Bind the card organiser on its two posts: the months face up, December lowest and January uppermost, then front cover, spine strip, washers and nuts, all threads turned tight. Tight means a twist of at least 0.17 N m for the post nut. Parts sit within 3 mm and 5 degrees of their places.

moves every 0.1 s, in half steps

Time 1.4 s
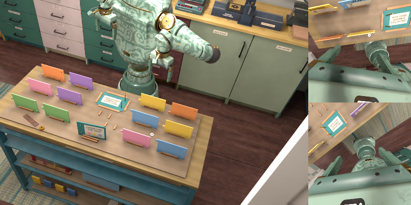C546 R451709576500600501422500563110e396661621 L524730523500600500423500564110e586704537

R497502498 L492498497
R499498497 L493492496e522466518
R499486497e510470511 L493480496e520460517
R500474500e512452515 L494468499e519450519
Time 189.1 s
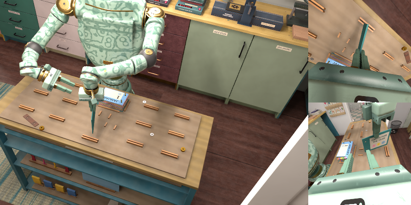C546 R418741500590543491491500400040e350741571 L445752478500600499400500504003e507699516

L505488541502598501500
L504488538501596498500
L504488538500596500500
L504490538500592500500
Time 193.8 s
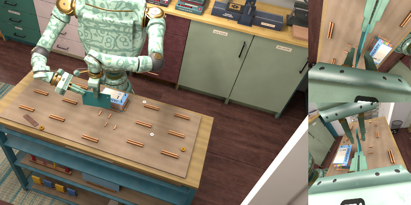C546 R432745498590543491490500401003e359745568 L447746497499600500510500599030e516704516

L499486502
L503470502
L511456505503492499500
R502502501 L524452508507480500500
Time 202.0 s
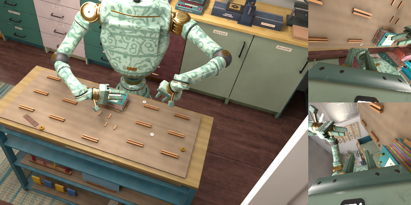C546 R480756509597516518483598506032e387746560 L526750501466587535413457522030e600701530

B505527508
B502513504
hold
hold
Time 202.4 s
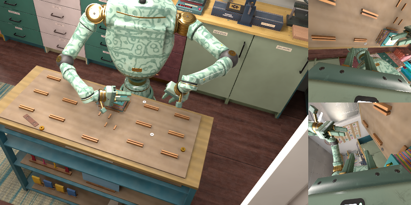C546 R489756507597516520483598505032e395746557 L535750500465587534412457521030e609701530

hold
hold
hold
hold
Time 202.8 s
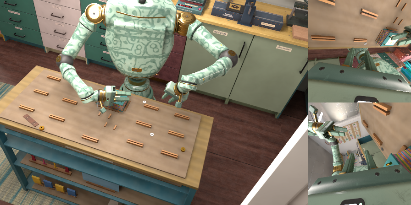C546 R488756508597516520483598505032e395746557 L534750500465587534412457521030e608701530

hold
hold
hold
R489504498499500506500 L503504499491500492500
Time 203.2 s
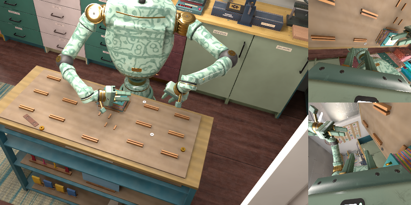C546 R488756508597516519483598505032e395746557 L534750500465587534412457521030e608701530

R475508494498500515500 L504506498483500482500
R454514490495500527500 L506510494470504472500
R432520484492500540500 L508512491461510464500
R409524479489500552500 L508512491460524466500
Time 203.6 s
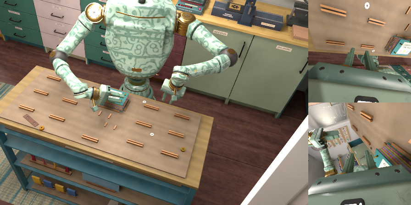C546 R476759505590540518459591501032e388739555 L536752499488599512407484534030e607698528

R391528474487500563509 L506512494466540474500
R371530469484496570500 L504512498478558486500
R356530467483490572500 L503514499490572494500
R344530464482484574500 L502514501497582498500
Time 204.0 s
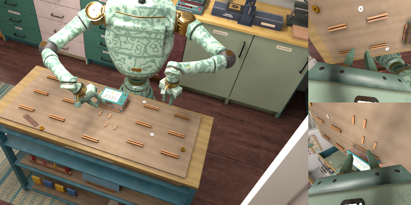C546 R447765498557581513420558488041e378723552 L537754498499600500433500574030e605699526

R333528462481476573500 L500514500500588500500
R330524460479468564500 L500512500499590502500
R332524459477464556500 L501512503499588502500
R338522460480460544500 L501512503498580499500
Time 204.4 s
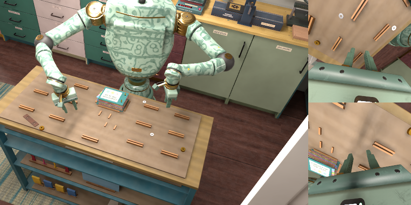C546 R411770489513599505409514462041e374715551 L537756498499600500493500600030e605704527

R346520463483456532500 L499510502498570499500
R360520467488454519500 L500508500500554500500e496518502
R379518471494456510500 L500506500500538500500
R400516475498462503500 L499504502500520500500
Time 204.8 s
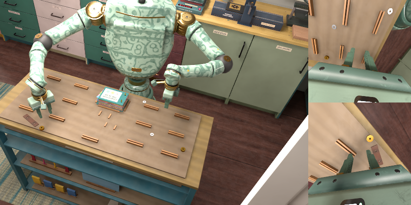C546 R381773481500600500425500434041e373714553 L536758498499600500530500596030e604708527

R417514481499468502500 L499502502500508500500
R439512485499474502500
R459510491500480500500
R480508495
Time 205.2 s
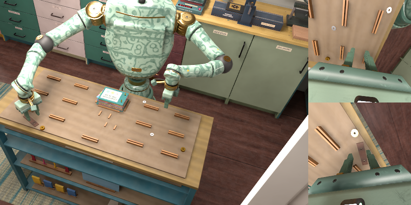C546 R369775478500600500437500422041e375715550 L536758498499600500531500595030e604708527

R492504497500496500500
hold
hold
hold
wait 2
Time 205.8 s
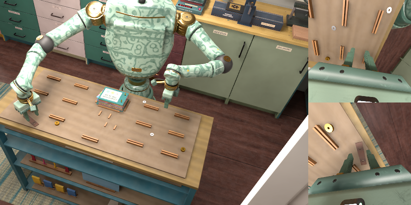C546 R368775478500600500438500421041e375715550 L536758498499600500531500595030e604708527

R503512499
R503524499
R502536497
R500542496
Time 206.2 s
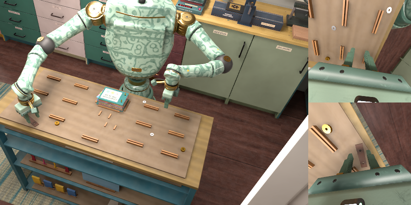C546 R369780478500600500438500421041e377717549 L536758498499600500531500595030e604708527

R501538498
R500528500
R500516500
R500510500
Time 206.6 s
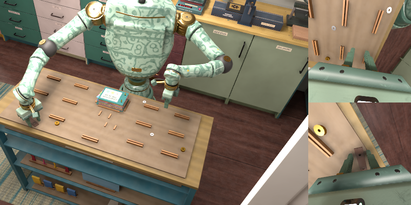C546 R369786477500600500438500421041e379719548 L536758498499600500531500595030e604708527

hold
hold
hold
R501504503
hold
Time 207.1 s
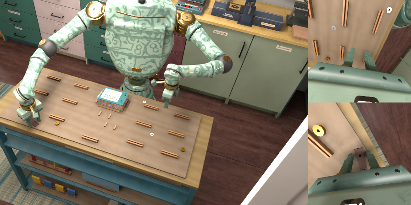C546 R369786477500600500438500422041e379720548 L536758498499600500531500595030e604708527

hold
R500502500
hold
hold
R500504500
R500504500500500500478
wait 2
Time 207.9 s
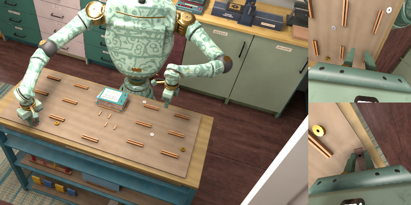C546 R369786477500600500438500422024e379720548 L536758498499600500531500595030e604708527

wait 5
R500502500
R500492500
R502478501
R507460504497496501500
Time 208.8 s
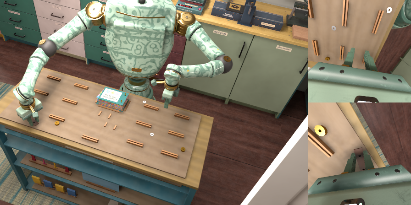C546 R369784477500600500438500422024e378719548 L536758498499600500531500595030e604708527

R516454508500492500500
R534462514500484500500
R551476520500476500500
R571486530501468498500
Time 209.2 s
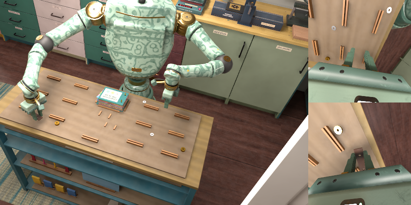C546 R376776480499600499448499415024e374716553 L536758498499600500531500595030e604708527

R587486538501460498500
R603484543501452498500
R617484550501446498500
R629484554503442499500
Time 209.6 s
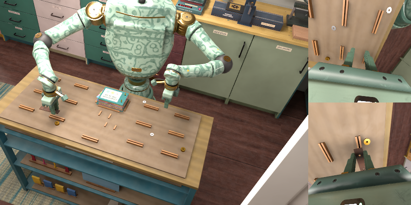C546 R398772490500600499480499402024e371716557 L536758498499600500531500595030e604708527

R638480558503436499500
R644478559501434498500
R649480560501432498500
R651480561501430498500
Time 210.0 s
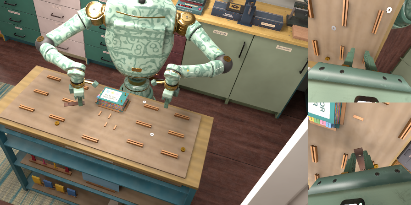C546 R429767503500600499529499404024e376718551 L536758498499600500531500595030e604708527

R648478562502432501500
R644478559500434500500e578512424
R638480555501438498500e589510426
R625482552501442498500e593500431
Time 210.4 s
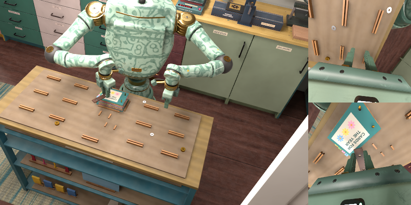C546 R460762516500600499571500430024e392721536 L536758498499600500531500595030e604708527

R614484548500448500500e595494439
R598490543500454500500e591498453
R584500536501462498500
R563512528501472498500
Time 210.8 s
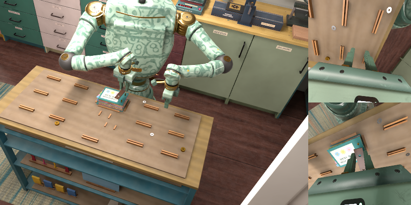C546 R482760525499600499591500459024e411721525 L536758498499600500531500595030e604708527

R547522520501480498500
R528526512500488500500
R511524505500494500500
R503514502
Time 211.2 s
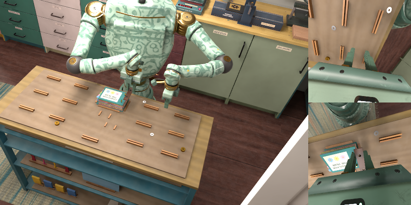C546 R488764528499600500595501469024e418726525 L536758498499600500531500595030e604708527

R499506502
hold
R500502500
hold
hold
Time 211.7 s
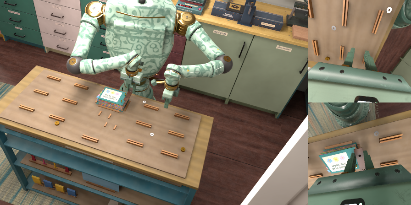C546 R488765528500600500595500469024e418726526 L536758498499600500531500595030e604708527

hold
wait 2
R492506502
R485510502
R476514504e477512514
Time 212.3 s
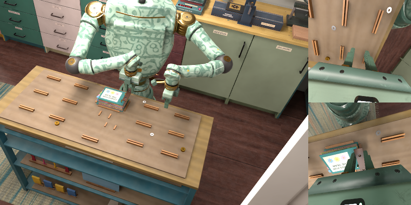C546 R486766528500600500595500469024e417727527 L536758498499600500531500595030e604708527

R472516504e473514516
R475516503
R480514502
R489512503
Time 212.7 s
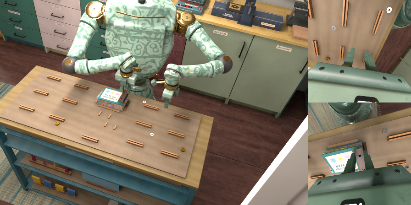C546 R481769529500600500595500469024e411730530 L536758498499600500531500595030e604708527

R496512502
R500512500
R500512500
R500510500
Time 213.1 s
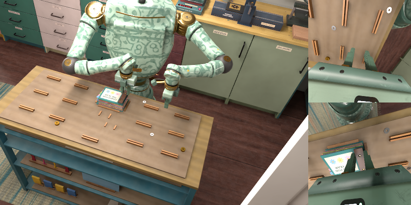C546 R481771529500600500595500469024e411732532 L536758498499600500531500595030e604708527

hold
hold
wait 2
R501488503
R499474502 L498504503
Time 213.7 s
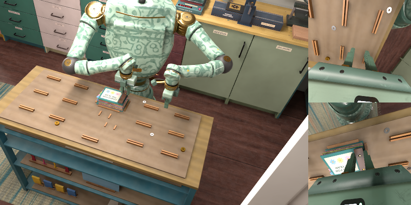C546 R481770529500600500595500469024e411731531 L536758498499600500531500595030e604708527

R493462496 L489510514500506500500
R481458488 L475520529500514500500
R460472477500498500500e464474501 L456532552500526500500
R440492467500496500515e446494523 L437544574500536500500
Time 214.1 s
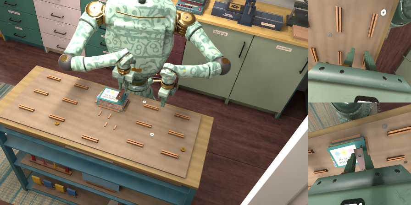C546 R478762527500600500595500470024e406724529 L532761503499600500538500592030e601711526

R419508456500494500500e432506540 L424550587500540500500
R403518447500494500500e428512552 L423552589500542500505
R387524436500494500500e427512560 L430550581500540500500
R377524428499494502500e435510563 L443540568499532502500
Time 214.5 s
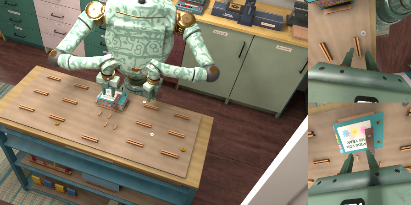C546 R460764516501600500597499474039e391727540 L516771521499600500565500576035e588722523

R370526426499492502500e449508560 L464526543499520502500
R368528425499492502500e459506550 L485514521500510500500
R370528426499492502500e473504535 L496506507
R374526426500492500500e486504522
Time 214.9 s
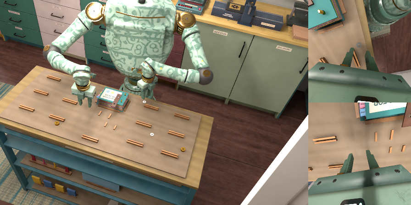C546 R431769499500600500598500480039e382729551 L510776529499600500574501567035e583726523

R382524431500492500500
R395522442499494502500
R413518450499496502500
R431516459499496502500
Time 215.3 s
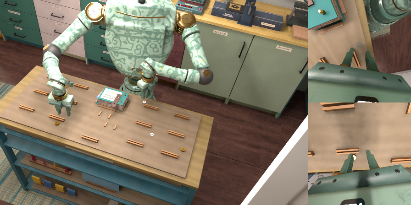C546 R406773485501600501599499485039e382729552 L510776529499600500574501567035e583726523

R455512470
R476506482497498501500
R491504492
hold
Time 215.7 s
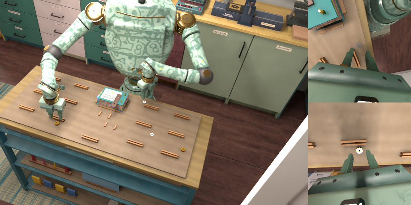C546 R397775480501600500599499487039e383729550 L510776529499600500574501567035e583726523

R500502500
hold
hold
L497512501
L494524501
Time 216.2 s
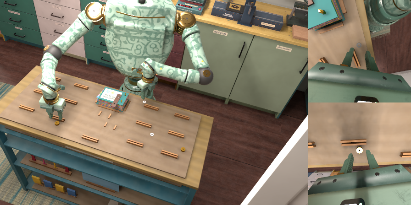C546 R397775480500600500599499487039e383729550 L510776529499600500574501567035e583726523

L493536503
L493544503501500498500
L493538503
L497528501
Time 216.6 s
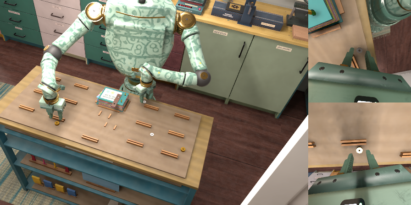C546 R397775480500600500599500487039e383729550 L508784530500600500574500567035e581731525

L500520500
L500512500
hold
hold
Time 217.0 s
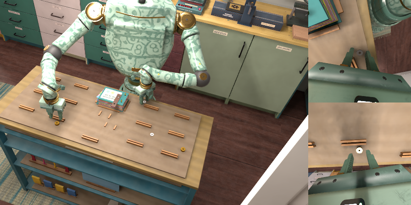C546 R397775480500600500599499487039e383729550 L508787530500600500574500567035e581733526

hold
L502504501
hold
L500504500
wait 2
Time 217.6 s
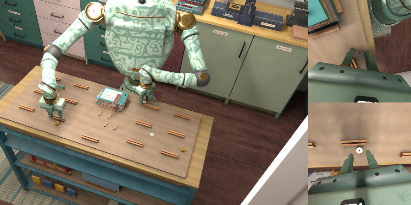C546 R397775480500600499599499487039e383729550 L508787530500600500574500567034e581733527

L500504500500500500465
hold
hold
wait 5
L502496501
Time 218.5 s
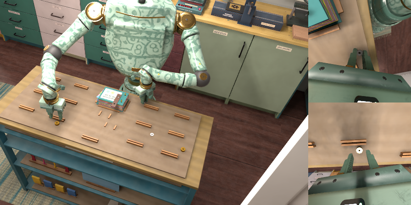C546 R397775480500600500599499487039e383729550 L508787530500600500574500567017e581733527

L501482503
L494460499500498500500
L481438493500492500500
L457426485500482500500e455446455
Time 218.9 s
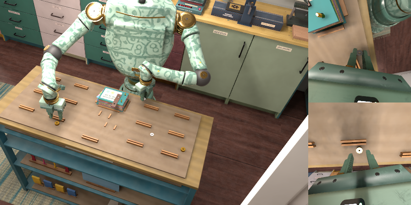C546 R397775480500600500599500487039e383729550 L507780529500600500573500568017e579727522

L430426475500472500500e426440452
L408434466500462500500e406438453
L395450460502456501500e398446467
L395468460501458503500e401460481
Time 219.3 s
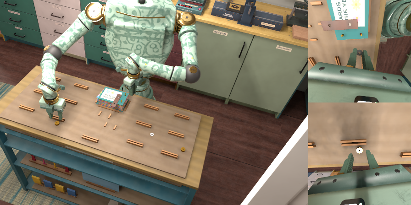C546 R397775480500600500599500487039e383729550 L488764522500600501551499586017e560715513

L406488465499462502500e413478495
L433508475499472502500
L464522487498484503500
L484524495
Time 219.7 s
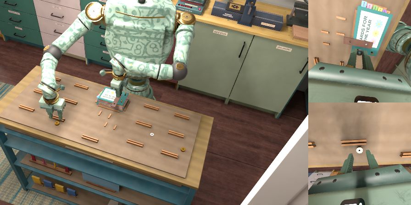C546 R397775480500600500599499487039e383729550 L472764516500600500532500595017e546713513

L497516498
L500508500500500500500
hold
hold
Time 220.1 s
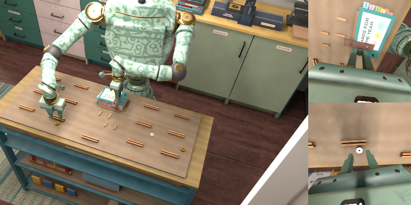C546 R397775480500600500599499487039e383729550 L472766516499600500531500595017e545715514

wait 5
L506506499
L511510497
L515514498
L518516497
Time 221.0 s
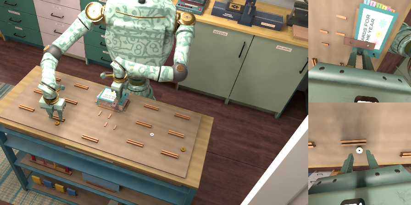C546 R397775480500600500599499487039e383729550 L474767516499600500531500595017e547716514

L517516496
L512512496
L508512498499500497500
L503512499
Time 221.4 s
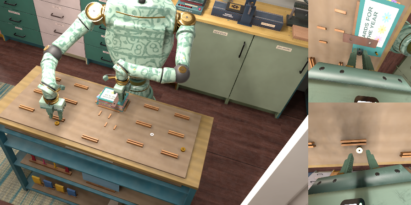C546 R397775480500600500599499487039e383729550 L476770515500600500531500595017e550718514

L499512502
L499512502
L500514500
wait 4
L499510502
